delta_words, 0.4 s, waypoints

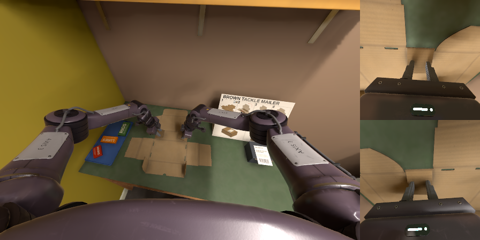R 24 721 429, -26 96 13, -11 10 -99, 30. L -145 721 448, 28 96 7, 11 -10 99, 30. Base. Head 2 52. Camera 757, 0 79 61, 100 0 0

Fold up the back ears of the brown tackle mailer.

R left 2 down 7 tipnear 1 L right 2 down 7 tipnear 1 open 1 B500500500 E500500
